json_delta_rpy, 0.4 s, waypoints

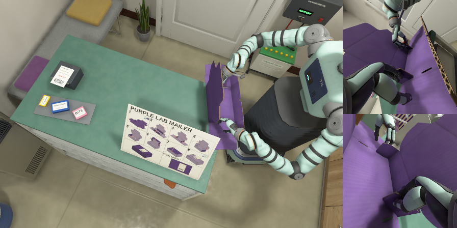R 531 -66 921, 18 -1 -98, 70 71 12, 0, tips 12 32 103, 18 41 105, 2 42 104. L 501 157 914, 33 -19 -93, -49 80 -34, 40, tips 13 -13 104, 18 -65 105, 3 -66 105. Base. Camera 872 575 2101, -8 -38 -92, -100 1 8

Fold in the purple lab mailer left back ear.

{"right": {"position": {"x": 0.2, "y": -0.7, "z": -10.5}, "rotation": {"roll": 0.0, "pitch": 0.4, "yaw": 0.1}, "thumb": {"thumb_x": 5.8, "thumb_y": 30.7, "thumb_z": -17.4}, "index": {"index_x": -2.8, "index_y": -21.8, "index_z": -13.7}, "middle": {"middle_x": 2.2, "middle_y": -9.4, "middle_z": -5.2}}, "left": {"position": {"x": 0.8, "y": -0.2, "z": -0.6}, "grip": 0.50, "thumb": {"thumb_x": 0.3, "thumb_y": 0.4, "thumb_z": -0.4}, "index": {"index_x": 0.5, "index_y": -1.1, "index_z": 0.0}, "middle": {"middle_x": 0.0, "middle_y": -0.4, "middle_z": 0.2}}}
